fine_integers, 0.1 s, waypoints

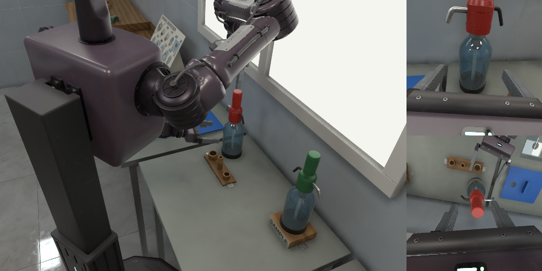R 540 -87 368, 0 0 -100, 28 96 0, 63. L 521 -31 125, 71 -67 -21, -68 -73 0, 110. Base. Camera -394 -595 927, 66 44 -61, 57 -82 2
54025,-8700,36839,-4420,-31081,-59,6349,52098,-3127,12514,19854,-7869,16089,10971,0,0,0

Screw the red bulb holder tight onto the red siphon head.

done
